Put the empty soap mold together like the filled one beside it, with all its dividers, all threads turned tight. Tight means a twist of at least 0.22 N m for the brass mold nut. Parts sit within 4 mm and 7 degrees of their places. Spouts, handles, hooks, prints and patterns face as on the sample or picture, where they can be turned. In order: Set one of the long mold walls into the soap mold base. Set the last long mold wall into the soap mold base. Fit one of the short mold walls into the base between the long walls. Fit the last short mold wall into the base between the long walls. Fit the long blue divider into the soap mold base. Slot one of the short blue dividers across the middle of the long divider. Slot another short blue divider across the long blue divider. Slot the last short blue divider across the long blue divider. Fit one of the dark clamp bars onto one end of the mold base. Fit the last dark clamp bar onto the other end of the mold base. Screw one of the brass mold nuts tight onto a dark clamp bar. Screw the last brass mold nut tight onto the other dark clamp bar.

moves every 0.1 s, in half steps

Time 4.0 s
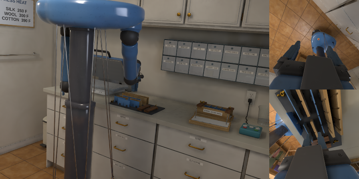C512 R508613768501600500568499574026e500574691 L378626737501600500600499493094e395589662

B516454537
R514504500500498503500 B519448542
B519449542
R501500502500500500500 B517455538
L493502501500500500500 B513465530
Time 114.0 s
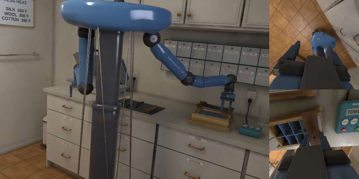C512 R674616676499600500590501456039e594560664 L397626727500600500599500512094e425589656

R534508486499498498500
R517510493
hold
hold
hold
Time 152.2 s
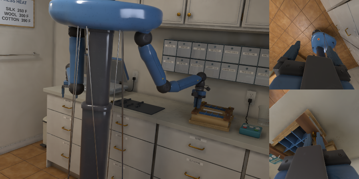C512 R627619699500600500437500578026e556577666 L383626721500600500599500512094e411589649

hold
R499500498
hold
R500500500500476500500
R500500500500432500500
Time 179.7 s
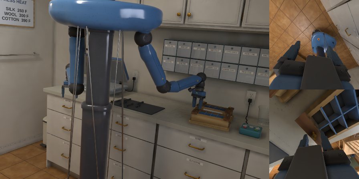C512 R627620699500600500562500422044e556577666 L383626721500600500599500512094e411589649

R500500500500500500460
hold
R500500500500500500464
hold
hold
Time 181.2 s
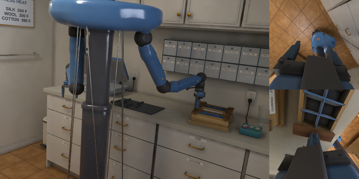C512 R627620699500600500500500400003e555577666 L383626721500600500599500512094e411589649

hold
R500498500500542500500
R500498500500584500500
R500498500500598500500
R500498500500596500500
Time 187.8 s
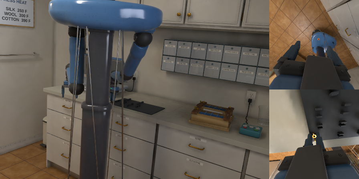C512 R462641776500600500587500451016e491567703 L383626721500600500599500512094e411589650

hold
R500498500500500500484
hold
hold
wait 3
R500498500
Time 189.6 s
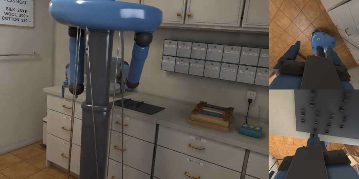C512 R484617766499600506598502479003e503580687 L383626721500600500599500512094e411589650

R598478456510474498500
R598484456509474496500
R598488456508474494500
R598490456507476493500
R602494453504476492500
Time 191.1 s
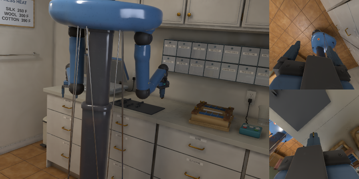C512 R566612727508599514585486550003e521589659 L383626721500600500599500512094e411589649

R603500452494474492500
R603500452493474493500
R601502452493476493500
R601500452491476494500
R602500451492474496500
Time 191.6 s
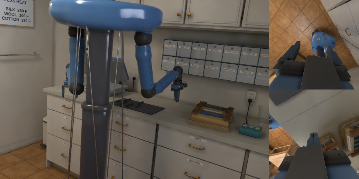C512 R593612714511599510570486570003e531587662 L383626721500600500599500512094e411589649

R601500452492474499500
R599500450492476499500
R599500450490476500500
R598500451491474504500
R594500454492474506500
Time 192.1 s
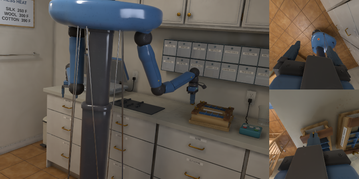C512 R620612700507600504551493586003e549581664 L383626721500600500599500512094e411589649

R588498455493476507500
R576498462495480506500
R560498470496486505500
R541498479498492504500
R525498487500494503500
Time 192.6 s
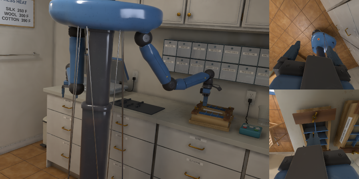C512 R639612691500600501536499593003e565571665 L383626721500600500599500512094e411589649

R511500495
hold
hold
hold
hold
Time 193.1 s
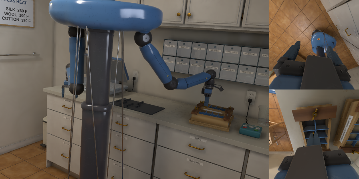C512 R641612690500600501535500594003e567570665 L383626721500600500599500512094e411589649

B499498500
B497490500
B495478500
R505502497 B494469500
B493465499
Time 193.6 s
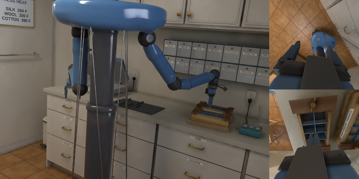C512 R649611686501600500535499594003e574571662 L391626717501600500599499512094e419589647

B493467499
B495473499
B497484500
hold
hold
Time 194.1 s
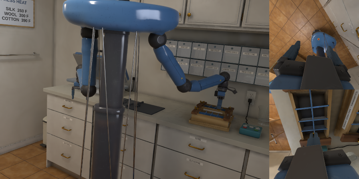C512 R662613682499600501535500594003e587570657 L404626713499600500599501512094e431589642

hold
R498498501499500498500
R508504497
hold
hold
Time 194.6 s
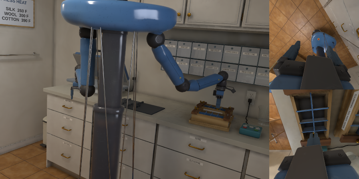C512 R660612682500600500535500594003e585571657 L402626714500600500599500512094e430589643

hold
hold
hold
R509496496
R525496487
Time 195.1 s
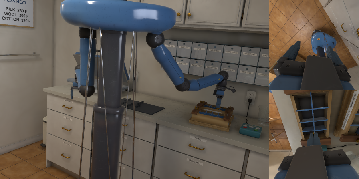C512 R661611682500600500535500594003e586570657 L401626714500600500599500512094e430589643

R541498481
R547498480
R550496477
R549496476
R538498481
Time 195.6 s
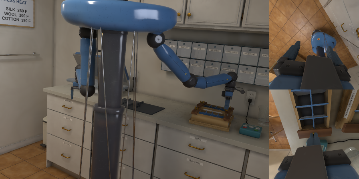C512 R674611676500600500535500594003e596562656 L402626714500600500599500512094e430589643

R524498488
R513498494
hold
hold
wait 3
R502500499
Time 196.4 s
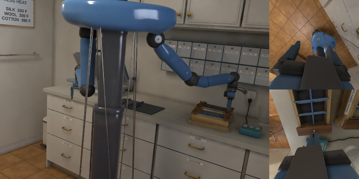C512 R676611675500600500535500594003e599559656 L402626714500600500599500512094e430589643

hold
hold
hold
R501510502
R501522502
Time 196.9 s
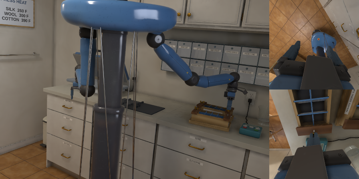C512 R677612675500600500535500594003e599559656 L402626714500600500599500512094e430589643

R500524500
R502524499
R502520499
R500514500
R500512500
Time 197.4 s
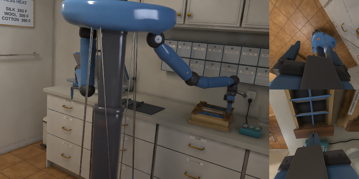C512 R677617675500600500535500594003e599558656 L402626714500600500599500512094e430589643

R500516500
R500516500498514501500
R503506500498534501500
R503502500500564500500
R503502500502592499500
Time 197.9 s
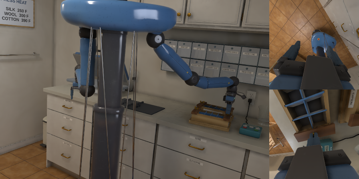C512 R677619675500600499558501581003e599558656 L402626714500600500599500512094e430589643

R503502500502606499500
R503502500500608500500
R502502499500608500500
R502502499500608500500
R502502499500608500500
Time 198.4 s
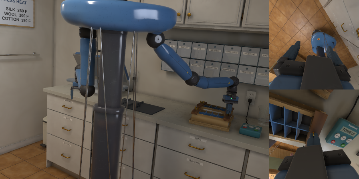C512 R677619675500600500600500494003e600558656 L402626714500600500599500512094e430589643

R500502500500608500500
R500502500500610500500
R500502500500610500500
R500502500500608500500
R500502500500608500500
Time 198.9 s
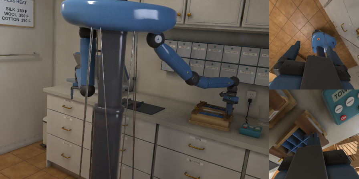C512 R677619675500600500547500412003e600558656 L402626714500600500599500512094e430589643

R500502500500608500500
R500502500500608500500
R500502500500610500500
R498502501500608500500
R498502501500608500500
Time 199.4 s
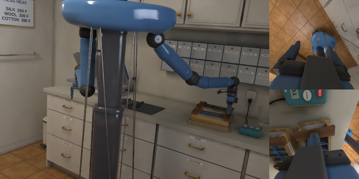C512 R677619674500600500449500414003e600558656 L402626714500600500599500512094e430589643

R498502501500608500500
R498502501500608500500
R500502503500608500500
R500502503500610500500
R500502503500608500500
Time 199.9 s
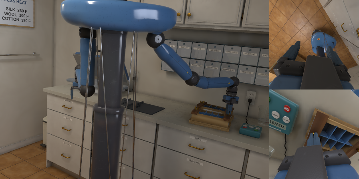C512 R677619674500600500400500499003e599558656 L402626714500600500599500512094e430589643

R500502503500608500500
R500502503500608500500
R501502502500608500500
R501502502500602500500
R501500502500564500500
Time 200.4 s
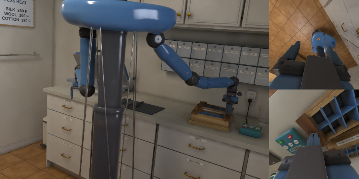C512 R677619674500600500445500583003e599559656 L402626714500600500599500512094e430589643

R501500502500522500500
hold
hold
R501500502500500500540
R501500502500500500540
R501500502500500500540
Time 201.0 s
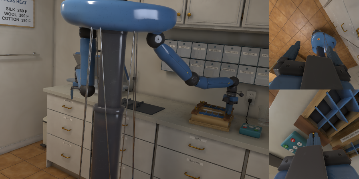C512 R677619674500600500453500589013e599559656 L402626714500600500599500512094e430589643

R501502502500500500539
hold
hold
hold
hold
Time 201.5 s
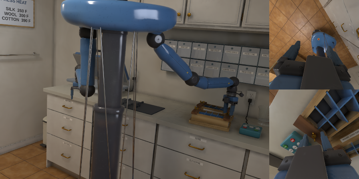C512 R677620675500600500453500589045e599559656 L402626714500600500599500512094e430589643

R500498500500474500500
R500498500500432500500
R500498500500402500500
R500500500500392500500
R500500500500392500500
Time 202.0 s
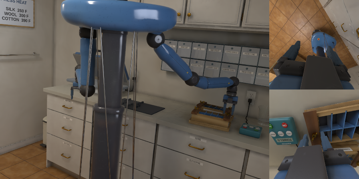C512 R677619675500600500405500532045e599559656 L402626714500600500599500512094e430589643

R499500498500392500500
R499498498500392500500
R500498500500392500500
R500500500500392500500
R500500500500392500500
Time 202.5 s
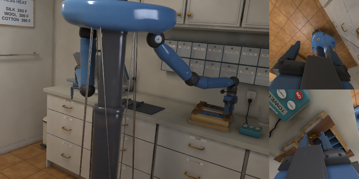C512 R677619675500600500424500435045e599559656 L402626714500600500599500512094e430589643

R500500500500392500500
R500498500500392500500
R499498498498392501500
R499498498500392500500
R500500500500392500500
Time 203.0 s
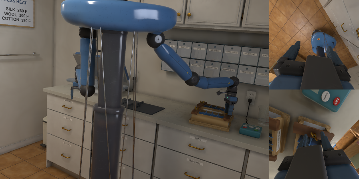C512 R677619674500600500516500401045e599558656 L402626714500600500599500512094e430589643

R500500500500392500500
R500498500500390500500
R500498500500390500500
R500500500500392500500
R500500500500392500500
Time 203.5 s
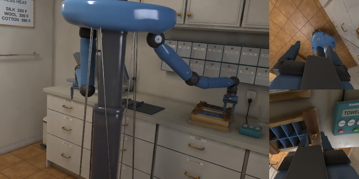C512 R677619675500600500593500464045e599558656 L402626714500600500599500512094e430589643

R500498500500392500500
R500498500500392500500
R500498500500392500500
R500500500500392500500
R500500500500392500500
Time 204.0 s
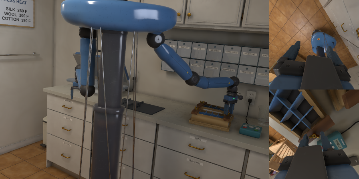C512 R677619675500600500579501562045e600558656 L402626714500600500599500512094e430589643

R500498500500392500500
R500498500502392499500
R499498498502392499500
R499500498500416500500
R500500500500460500500
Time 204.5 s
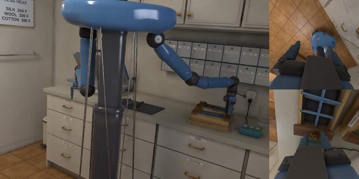C512 R677619674500600500501500600045e599558656 L402626714500600500599500512094e430589643

hold
hold
R499500498500500500460
R499500498500500500460
R500500500500500500460
hold
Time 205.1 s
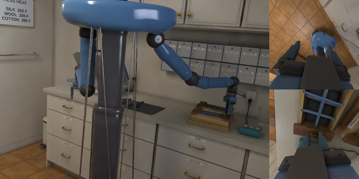C512 R677619674500600500500500600025e599558656 L402626714500600500599500512094e430589643

R500498500500500500468
hold
hold
hold
hold
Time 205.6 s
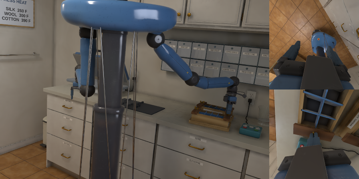C512 R677619674500600500500500600003e599558656 L402626714500600500599500512094e430589643

hold
R500500500500508500500
R500500500500546500500
R500500500500586500500
R500500500500606500500
